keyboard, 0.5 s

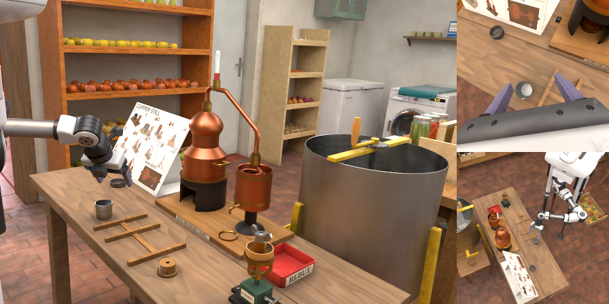R -315 436 1103, 12 81 57, 98 -1 -20, 84. Base. Camera 567, 2 28 96, 100 -6 0

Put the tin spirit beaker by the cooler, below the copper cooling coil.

> a34 f47 s10 q2
